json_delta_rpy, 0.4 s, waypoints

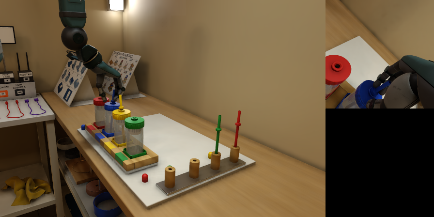R 461 35 183, 0 0 -100, 100 5 0, 22, tips 15 27 124, 22 67 126, 4 62 123. Base. Camera 137 -797 418, 53 80 -30, 84 -55 2

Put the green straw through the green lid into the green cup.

{"arm": {"position": {"x": 0.2, "y": 0.0, "z": -1.1}, "rotation": {"roll": 0.0, "pitch": 0.1, "yaw": -0.1}, "grip": 0.32, "thumb": {"thumb_x": 0.0, "thumb_y": -2.8, "thumb_z": -0.1}, "index": {"index_x": -0.8, "index_y": 2.1, "index_z": -0.3}, "middle": {"middle_x": 0.6, "middle_y": 8.1, "middle_z": 1.9}}, "base": {"forward": -0.2, "left": 0.0, "turn_left": 0.0}}
